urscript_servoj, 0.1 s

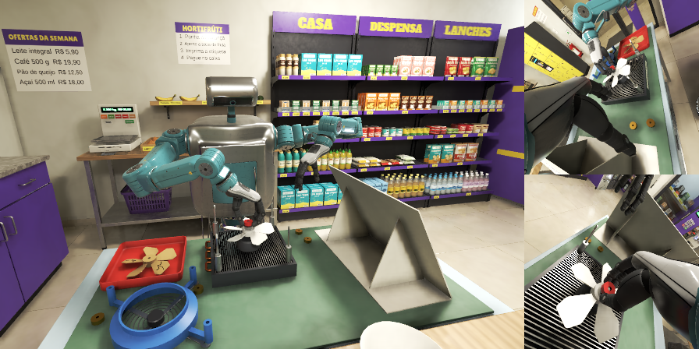R joints 85 21 -64 87 89 -76 -27, 527 -3 919, 0 -1 -100, 5 100 -1, 19, tips 15 29 124, 24 63 125, 7 64 125. L joints 136 78 -109 130 107 -59 -4, 418 235 995, 0 0 -100, -57 82 0, 96, tips 15 12 123, 24 -106 124, 6 -106 126. Torso joints 211. Base. Camera 1263 -117 1291, -94 20 -28, 21 98 -1
servoj([1.4909, 0.3619, -1.1137, 1.5184, 1.5483, -1.3198, -0.4649]) # right
rq_move(205) # right
set_thumb([0.015, 0.029, 0.124]) # right
set_index([0.024, 0.063, 0.125]) # right
set_middle([0.007, 0.064, 0.125]) # right
servoj([2.3701, 1.3547, -1.8943, 2.2633, 1.8665, -1.0355, -0.0780]) # left
rq_move(0) # left
set_thumb([0.015, 0.012, 0.123]) # left
set_index([0.024, -0.106, 0.124]) # left
set_middle([0.006, -0.106, 0.126]) # left
set_torso([0.211])
set_base([0.000, 0.000, 0.0000])

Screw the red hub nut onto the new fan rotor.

servoj([1.4836, 0.4162, -1.1409, 1.6733, 1.3596, -1.2530, -0.0789]) # right
rq_move(244) # right
set_thumb([0.019, 0.062, 0.109]) # right
set_index([0.021, 0.046, 0.118]) # right
set_middle([0.006, 0.048, 0.117]) # right
servoj([2.3701, 1.3536, -1.8944, 2.2631, 1.8660, -1.0352, -0.0771]) # left
set_index([0.024, -0.106, 0.125]) # left
set_middle([0.006, -0.107, 0.126]) # left
